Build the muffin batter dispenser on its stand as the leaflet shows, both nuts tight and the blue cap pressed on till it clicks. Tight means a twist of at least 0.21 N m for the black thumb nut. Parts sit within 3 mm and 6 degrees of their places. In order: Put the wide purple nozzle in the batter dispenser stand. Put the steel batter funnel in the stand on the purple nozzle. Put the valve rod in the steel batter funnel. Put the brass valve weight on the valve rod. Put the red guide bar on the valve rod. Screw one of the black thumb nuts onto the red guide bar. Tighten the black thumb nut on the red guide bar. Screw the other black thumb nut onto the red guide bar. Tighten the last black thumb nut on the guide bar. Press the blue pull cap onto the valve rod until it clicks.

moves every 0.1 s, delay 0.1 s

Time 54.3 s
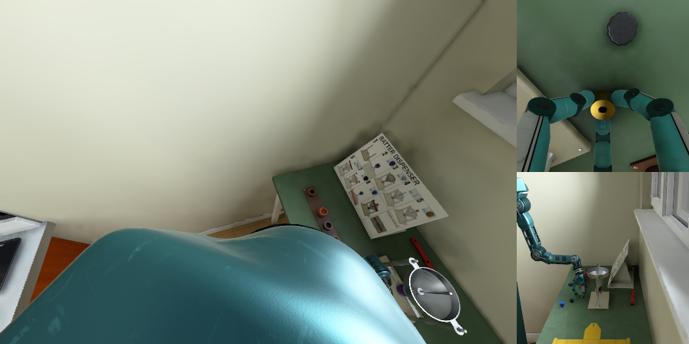C558 R602712245500600501430499572024t500480652i518510653m482510653e526644248

R500496500m515491492
R500491500
R499481499
R498470497500501500500
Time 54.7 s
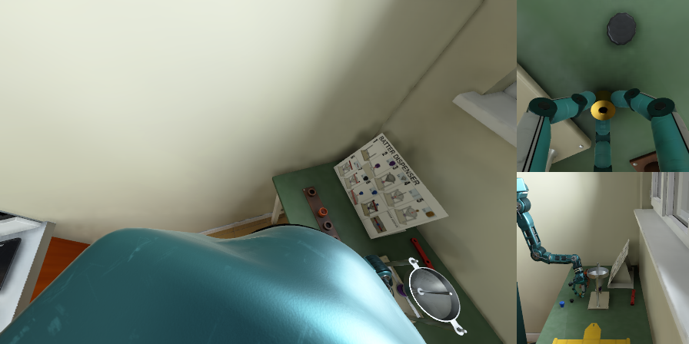C558 R602710245500600501430499572023t500481652i517510652m483510653e525644248

R497459495t500511495i486492493
R496451493500501500500t500513495i484491492m517490491
R497447494t500514493i483490490m519489489
R500445496t500515493i482489489m520488488
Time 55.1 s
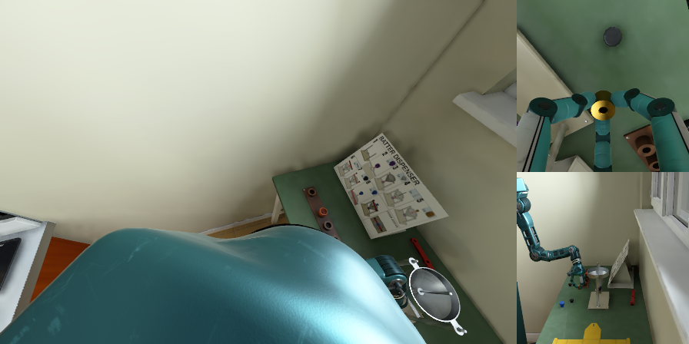C558 R601692243501600501431500573022t500481652i517510652m483510653e524644247

R504445499
R509446500
R516448500
R522449500
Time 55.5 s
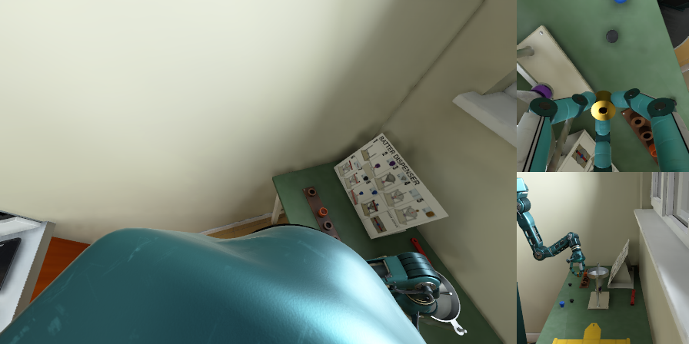C558 R603669242501600501431500573022t500482652i517510652m483510652e531642248

R529452500
R534456500
R538459499
R540462499500499500500
